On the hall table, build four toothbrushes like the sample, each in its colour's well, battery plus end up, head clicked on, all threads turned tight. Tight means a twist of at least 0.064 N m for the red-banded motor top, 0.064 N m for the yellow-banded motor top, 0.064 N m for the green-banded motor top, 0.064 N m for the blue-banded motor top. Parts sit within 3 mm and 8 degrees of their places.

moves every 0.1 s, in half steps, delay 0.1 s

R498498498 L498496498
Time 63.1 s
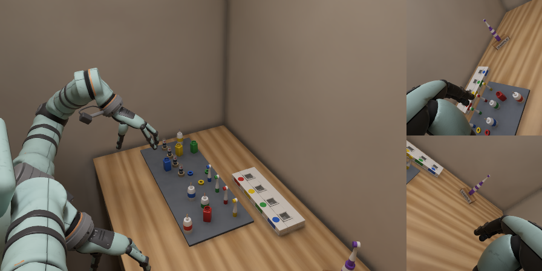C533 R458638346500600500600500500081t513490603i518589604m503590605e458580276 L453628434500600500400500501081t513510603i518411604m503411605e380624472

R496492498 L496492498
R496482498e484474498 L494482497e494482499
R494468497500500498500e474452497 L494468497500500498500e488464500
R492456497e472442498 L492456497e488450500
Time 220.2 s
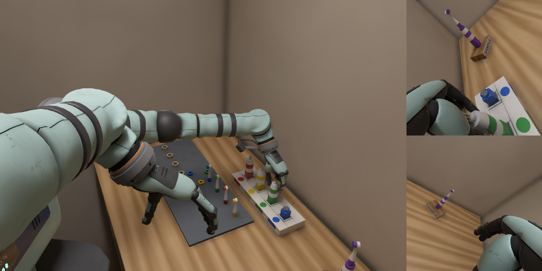C533 R489597337500600500599500490081t513490603i518589604m503590605e461530268 L554673442499600500435499576014t514479605i513441605m506463556e469619445

L496496501502402500500t500504500i500497500
L496494498500394498500i500499500m500500501
L499494496499396496500i500499500m500500502
L499496494499396496500t499502500m500500504
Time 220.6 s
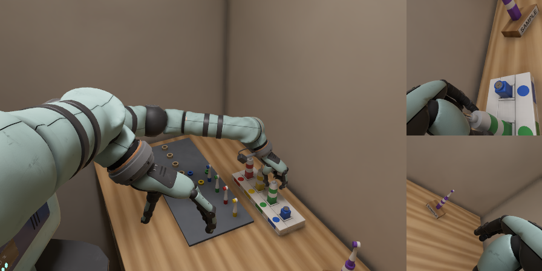C533 R488597338500600500599500490081t513490603i518589604m503590605e461530268 L553673443498600501401498515019t514482605i513439605m506463557e459618455

L500498496500394498500i500499500
L500496500500392498500
L498496502502392498500
L498496502502392500500
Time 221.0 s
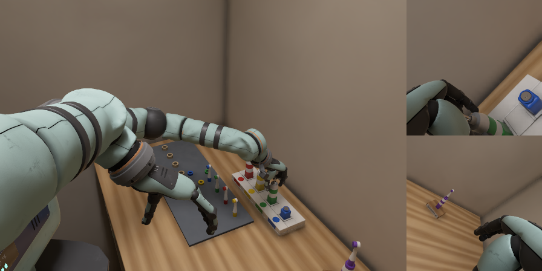C533 R489597337500600500599500490081t513490603i518589604m503590605e461530268 L553673443500600500420499440021t513484605i513438605m506463561e464623448

L496496500502392500500t500494500i500504500m499500502
L496496498502392500500
L495496495502416502500t500494500i500504500
L495498493502460502500t500495500i500504500
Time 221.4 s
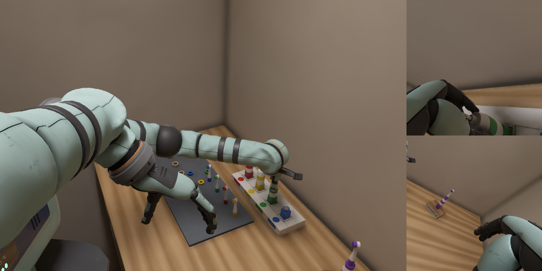C533 R489597338500600500599500490081t513490603i518589604m503590605e461530268 L554673443501600500487500401015t513479605i513441605m505463562e476626430

L494498497502514502500t500495500i500504500
L496496501500566502500t500497499i500502499
L496496501498596500500t501493498i501508498m500500498
L496498500500606500500t501488496i502512497m500500497
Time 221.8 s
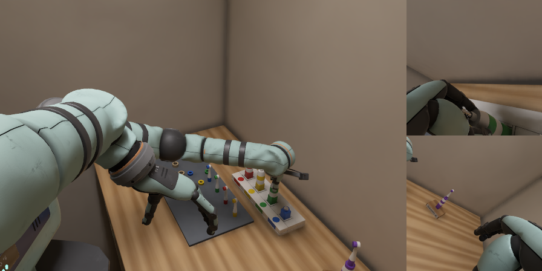C533 R489597337500600500599500490081t513490603i518589604m503590605e461530269 L553673443500600500465500406012t513477605i513442605m505463562e469626440

L499496496500608500500t501487496i502513497e449468572
L500496496498608502500t500487496i501513497m500500497
L499496496498608502500
L498496498498608500500m500500497
